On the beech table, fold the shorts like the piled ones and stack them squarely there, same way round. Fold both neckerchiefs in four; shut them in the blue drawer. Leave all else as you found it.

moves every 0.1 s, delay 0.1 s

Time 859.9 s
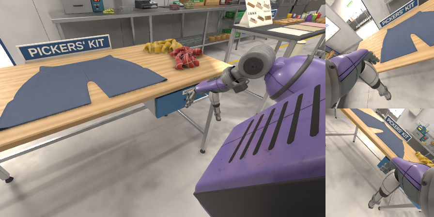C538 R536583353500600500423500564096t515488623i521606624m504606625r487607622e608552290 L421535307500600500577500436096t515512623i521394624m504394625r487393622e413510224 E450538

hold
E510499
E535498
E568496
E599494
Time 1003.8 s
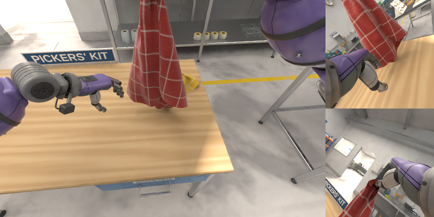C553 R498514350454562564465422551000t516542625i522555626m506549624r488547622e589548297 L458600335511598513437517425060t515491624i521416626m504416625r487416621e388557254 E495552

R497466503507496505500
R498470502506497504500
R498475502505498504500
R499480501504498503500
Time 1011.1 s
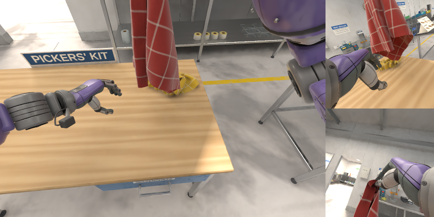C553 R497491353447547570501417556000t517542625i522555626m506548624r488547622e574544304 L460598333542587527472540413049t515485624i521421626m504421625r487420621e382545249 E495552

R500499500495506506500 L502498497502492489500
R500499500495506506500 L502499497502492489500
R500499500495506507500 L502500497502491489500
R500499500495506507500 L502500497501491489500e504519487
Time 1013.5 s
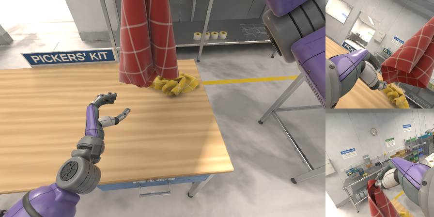C553 R497489353455550574572471563000t517542625i522555626m506548623r488547622e556523309 L467593326560524577572528436049t515485624i521421626m504421625r487420621e416596212 E495552

R502499500494506507500e511469493 L504500497501492489500
R500497500495505507500e506472493 L503498497502493490500
R500500501495505506500e504478494 L503500497502493491500
R500499500496505505500e502481494 L503499498501493491500
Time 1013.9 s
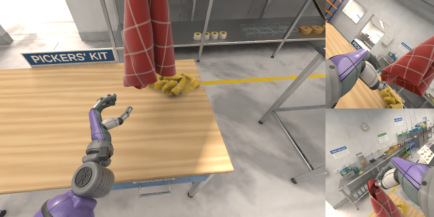C553 R498488354456551574580483558000t517542625i522555626m506548623r488547622e561509306 L468592325553513584582517446049t515485624i521421626m504421625r487420621e428601207 E495552

R501498500496504505500e500485495 L503499498501494492500
R501500500496504505500e500488496 L503500498501495493500
R500500500496504504500e499491497 L503500498501495494500
R500499500497503504500e498491497 L502499498501495494500
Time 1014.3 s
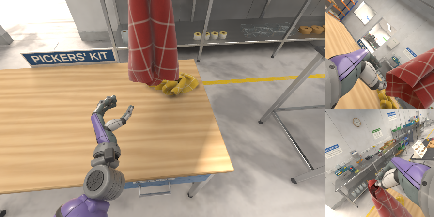C553 R498488354457552574584493553000t517542625i522555626m506548623r488547622e562502304 L469591324546505589588508454049t515485624i521421626m504421625r487420621e438603204 E495552

R500499500498502503500 L502499499501496495500
R500500500498502503500e500495498 L502500499500497496500
R500500500498502502500 L501499499500498497500
L500499499500498497500
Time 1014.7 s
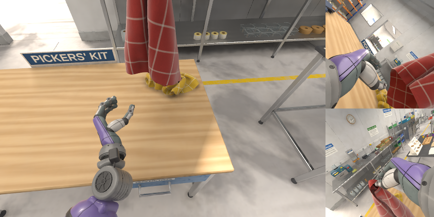C553 R498488354458553574586499550000t517542625i522555626m506548623r488547622e561499303 L470591324541501591591502459049t515485624i521421626m504421625r487420621e444603203 E495552

L500500500
hold
R500499500
hold
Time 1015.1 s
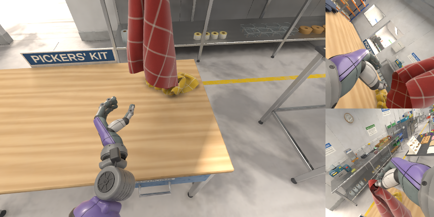C553 R499488354458553574587500549000t517542625i522555626m506548623r488547622e561499303 L470591324539500592592500461049t515485624i521421626m504421625r487420621e446604203 E495552

R499500500500500501500
R500500500
R500500500
hold
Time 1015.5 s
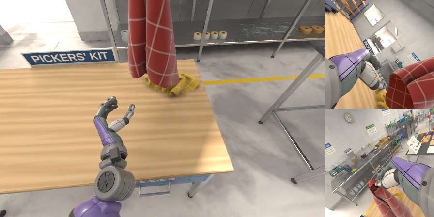C553 R498488354458553574587500549000t517542625i522555626m506548623r488547622e561499303 L470591324539500592592500461049t515485624i521421626m504421625r487420621e446604203 E495552

hold
hold
hold
hold
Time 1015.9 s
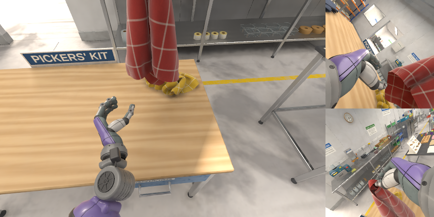C553 R498488354458553574587500549000t517542625i522555626m506548623r488547622e561499303 L470591324539500592592500461049t515485624i521421626m504421625r487420621e446604203 E495552

hold
hold
hold
hold
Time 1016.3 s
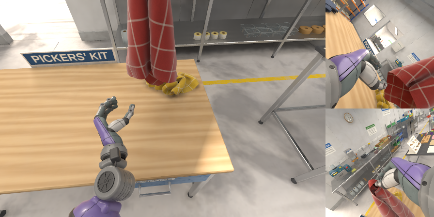C553 R498488354458553574587500549000t517542625i522555626m506548623r488547622e561499303 L470591324539500592592500461049t515485624i521421626m504421625r487420621e446604203 E495552

hold
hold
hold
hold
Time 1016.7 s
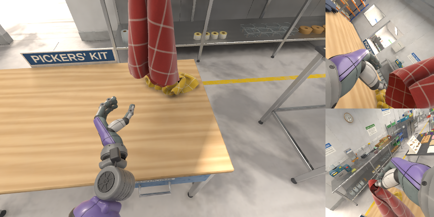C553 R498488354458553574587500549000t517542625i522555626m506548623r488547622e561499303 L470591324539500592592500461049t515485624i521421626m504421625r487420621e445604203 E495552

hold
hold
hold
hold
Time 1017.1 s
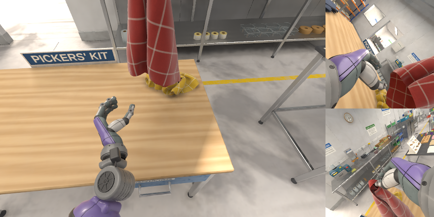C553 R498488354458553574587500549000t517542625i522555626m506548623r488547622e561499303 L470591324539500592592500461049t515485624i521421626m504421625r487420621e445604203 E495552

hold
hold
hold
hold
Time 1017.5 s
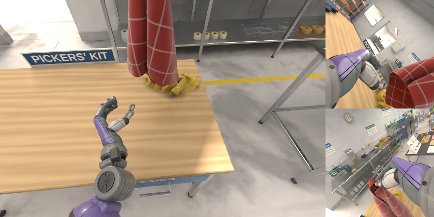C553 R498488354458553574587500549000t517542625i522555626m506548623r488547622e561499303 L470591324539500592592500461049t515485624i521421626m504421625r487420621e446604203 E495552

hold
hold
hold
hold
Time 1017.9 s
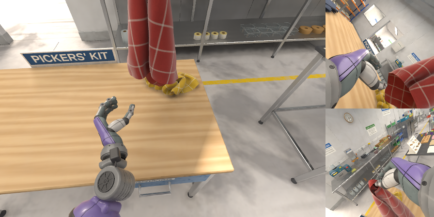C553 R498488354458553574587500549000t517542625i522555626m506548623r488547622e561499303 L470591324539500592592500461049t515485624i521421626m504421625r487420621e446604203 E495552

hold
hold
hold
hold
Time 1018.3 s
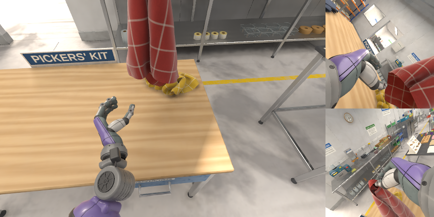C553 R498488354458553574587500549000t517542625i522555626m506548623r488547622e561499303 L470591324539500592592500461049t515485624i521421626m504421625r487420621e446604203 E495552

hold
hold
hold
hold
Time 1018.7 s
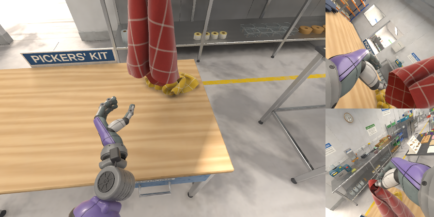C553 R498488354458553574587500549000t517542625i522555626m506548623r488547622e561499303 L470591324539500592592500461049t515485624i521421626m504421625r487420621e446604203 E495552

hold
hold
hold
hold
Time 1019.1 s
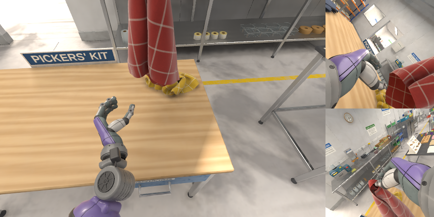C553 R498488354458553574587500549000t517542625i522555626m506548623r488547622e561499303 L470591324539500592592500461049t515485624i521421626m504421625r487420621e446604203 E495552

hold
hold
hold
R500500500501499498500e503494497 L500501501501501500500t500498500i500502500m500501500r500502500
R500499500502498496500e507491495 L499501501501503499500i500501500m500500501r500505500
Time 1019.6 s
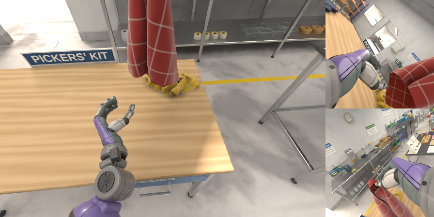C553 R498488354458553574587500550000t517542625i522555626m506548623r488547622e561499303 L470591324539500592592500461049t515485624i521421626m504421625r487420621e446604203 E495552

R500499499503497495500 L499501502501504499500t501488499i500506499m500503500
R500500499503496494500e507492495 L499501502501504498500t500498501i500503500m500502500r500501500
R500498500504496493500e511490493 L499502503502505498500t500494499i500505499m500503499r500501500
R500498500505495492500e510488492 L498502503502506498500t501482496i500512498m500508498
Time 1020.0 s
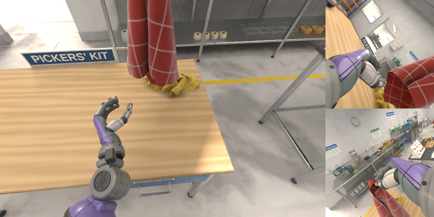C553 R498488354459553574584491553000t517542625i522555626m506548623r488547622e564496301 L470591324545497590590499455040t516479624i521426625m504423625r487424621e443603204 E495552

R500499499506494490500 L498503504502507497500t499502500i501500500m500502500e492499501
R500498499507493489500 L498503505503508497500i500496501e496499499
R500499500506493489500 L498504504503508497500e500499498
R499498499507492488500 L497504504503508497500t500504501e505500497
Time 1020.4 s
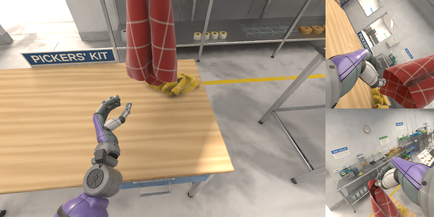C553 R498487353460552575576474559000t517542625i522555626m506548623r488547622e568493299 L470592326554492584584497446037t515479624i521427625m504426625r487425621e439603204 E495552

R499498499507492488500 L497503505503509497500e517502496
R500499499507492488500 L498503505502509497500e525503497
R500498499507493488500 L498503505503509497500e525503500
R500498500507493488500 L498504504503508496500e519502503
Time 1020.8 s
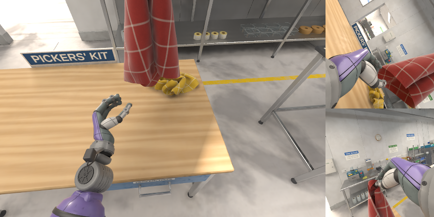C553 R498486353460552576563455563000t517542625i522555626m506548624r488547622e573493297 L469593328564486576576496435040t515481625i521426625m504426625r487425621e445603203 E495552

R499499500507492488500 L498504505502508496500e511502506
R499498499507492488500 L498502505503508497500e502502509
R500498499507492488500 L498503505503509497500e495502510
R500499500507492488500 L497503505503509497500e491502511
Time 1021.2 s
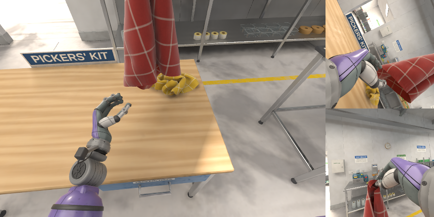C553 R498486353461551577546439564000t517542625i522555626m506548624r488547622e578493295 L468594329571480567568495426040t515480625i521426625m504426625r487425621e450604205 E495552

R500498500508493488500 L498503506503509497500e488501512
R500499499507493488500 L498503506503508497500e486501512
R500498499507492488500 L498503505503508497500e484500513
R499499499507492488500 L498504505502509497500e484500513
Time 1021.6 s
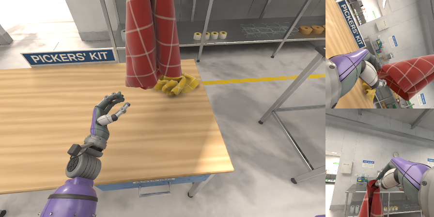C553 R498485353462550578527426561000t517542625i522555626m506548624r488547622e583493293 L468595331578474556558496418040t515480625i521426625m504426625r487425621e446605210 E495552

R500498500508492488500 L498503506502509497500e483499515
R500498500507493488500 L498504505502508496500e483499515
R500498499507492488500 L498503505503509496500e483498516
R499499499507492488500 L499503505503509497500e484498517
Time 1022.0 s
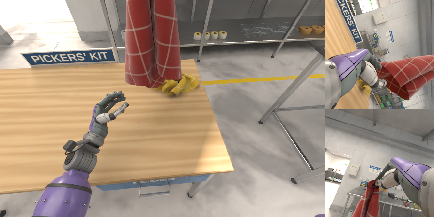C553 R498484353462548579509417555000t517542625i522555626m506548623r488547622e588494291 L467596333583468546548496412040t515480625i521426625m504426625r487425621e439605216 E495552

R500498499507492489500 L499503506503508497500e486497517
R500498500507493489500 L499504506502508497500e488497517
R500498500506494489500 L499503505502507497500e492497516
R500499500505494491500 L499502504502507498500e494498514
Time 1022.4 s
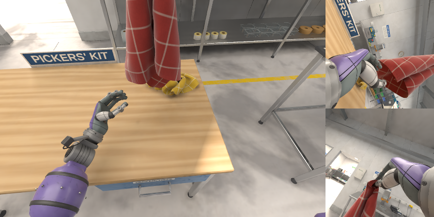C553 R497483352461546580486412545000t516542625i522555626m506548623r488547622e592495288 L467598335586462533535498406040t515480625i521426625m504426625r487425621e433604223 E495552

R500499499504495492500 L499502503502506498500e496498512
R500500500504496493500 L499502503502505499500
R500498500503497495500 L499500503501503499500
R500500500502497496500 L499501502501503499500
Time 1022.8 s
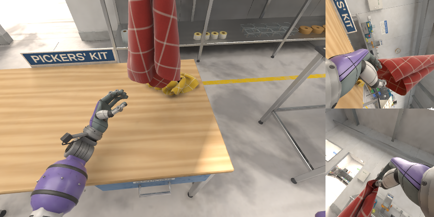C553 R497483352461546580475411539000t516542625i522555626m506548623r488547622e595495286 L466598336587459525528500404040t515480625i521426625m504426625r487425621e431603229 E495552

hold
hold
hold
hold
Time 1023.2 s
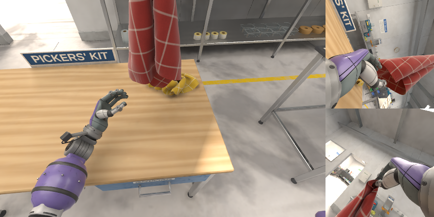C553 R497483352461546580470412536000t516542625i522555626m506548623r488547622e596496286 L466598337588458523525500403040t515480625i521426625m504426625r487425621e431603231 E495552

R500499500501500500500
hold
R500500500
hold
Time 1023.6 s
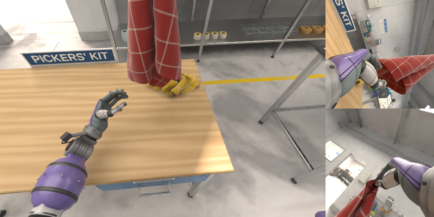C553 R497483352461545580470411536000t516542625i522555626m506548623r488547622e596496286 L466598336588458523525500403040t515480625i521426625m504426625r487425621e431603231 E495552

hold
hold
hold
hold
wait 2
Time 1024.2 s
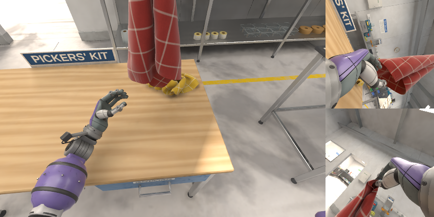C553 R497483352461545580470411536000t516542625i522555626m506548623r488547622e596496286 L466598336588458523525500403040t515480625i521426625m504426625r487425621e431603231 E495552

hold
hold
L500500501500501499500
L500501502500501498500
L499501503500502498500
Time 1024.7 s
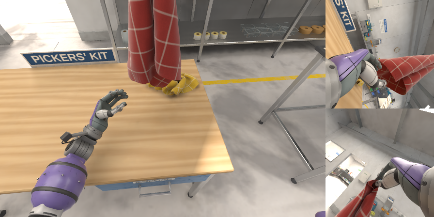C553 R497483352461545580470411536000t516542625i522555626m506548623r488547622e596496286 L466598337588457522525500403040t515480625i521426625m504426625r487425621e431603231 E495552

L499500503500503497500
L499500504500503496500
L500500504500503496500
L500500505500504496500
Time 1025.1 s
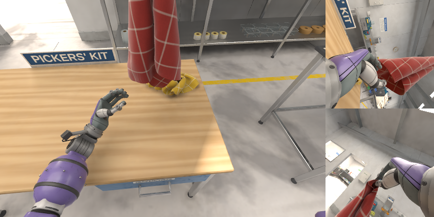C553 R497483352461545580470411536000t516542625i522555626m506548623r488547622e596496286 L466599338586453519521499402040t515480625i521426625m504426625r487425621e431602234 E495552

L500500506500505495500
L500500506500506494500
L501499505501506494500
L502499505501505494500
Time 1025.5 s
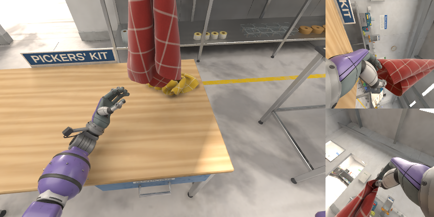C553 R497483352461545580470411536000t516542625i522555626m506548623r488547622e596496286 L466598340584447513514498401040t515480625i521426625m504426625r487425621e432602240 E495552

L503499505500505494500
L503499504500505494500
L503499504500505494500
L504499504500505495500
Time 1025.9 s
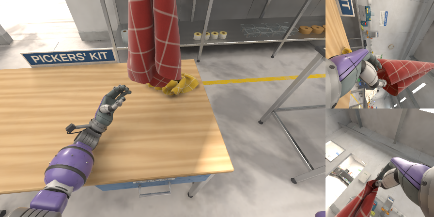C553 R497483352461545580470411536000t516542625i522555626m506548623r488547622e596496286 L467598342580440507507498400040t515480625i521426625m504426625r487425621e434600246 E495552

L505498504500506495500
L505498504500506494500
L505498504500505494500
L505498504500505494500
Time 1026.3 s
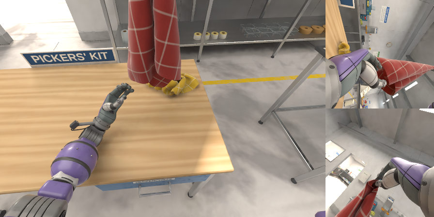C553 R497483352461545580470411536000t516542625i522555626m506548623r488547622e596496286 L468597343575433500498497400040t515480625i521426625m504426625r487425621e436599252 E495552

L506498503500505494500e503494515
L506497503501505494500e502494515
L506497503501505494500e504494515
L506497503500506494500e507494515
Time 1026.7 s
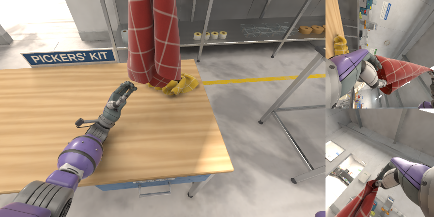C553 R497483352461545580470411536000t516542625i522555626m506548623r488547622e596496286 L470595344568427495491499400040t515480625i521426625m504426625r487425621e438597258 E495552

L507496504500506495500e508492515
L507495503500504496500e506494511
L507494502500502497500e502497505
L509490500e496502496
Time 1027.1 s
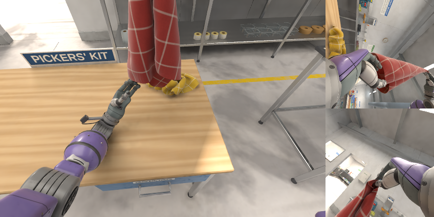C553 R497483352461545580470411536000t516542625i522555626m506548623r488547622e596496286 L473594345562422490483500401040t515480625i521426625m504426625r487425621e440594264 E495552

L511486499e491505490
L512484497e489505488
L512484497e492504489
L511486497500501500500e495504491
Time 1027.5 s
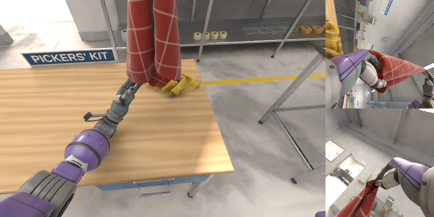C553 R497483352461546580470412536000t516542625i522555626m506548623r488547622e596496286 L477589345561421489483500402040t515480625i521426625m504426625r487425621e438595261 E495552

L510488497e497504493
L507490498500500500500
L505493499
L503497499
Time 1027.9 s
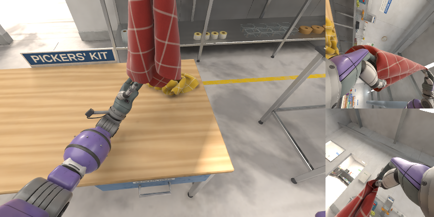C553 R497483352461545580470411536000t516542625i522555626m506548623r488547622e596496286 L481583344561421489482500402040t515480625i521426625m504426625r487425621e436596257 E495552

hold
hold
hold
hold
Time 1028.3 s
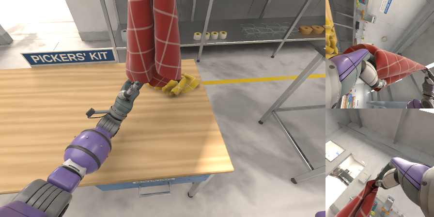C553 R497483352461545580470411536000t516542625i522555626m506548623r488547622e596496286 L482582344561421489482500402040t515480625i521426625m504426625r487425621e436597257 E495552

hold
hold
hold
hold
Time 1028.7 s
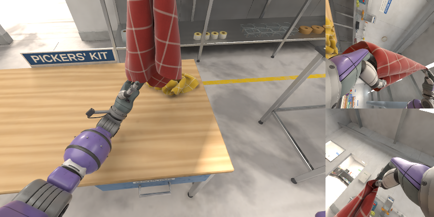C553 R497483352461545580470411536000t516542625i522555626m506548623r488547622e596496286 L482582344561421489482500402040t515480625i521426625m504426625r487425621e436597257 E495552

hold
hold
hold
hold
hold
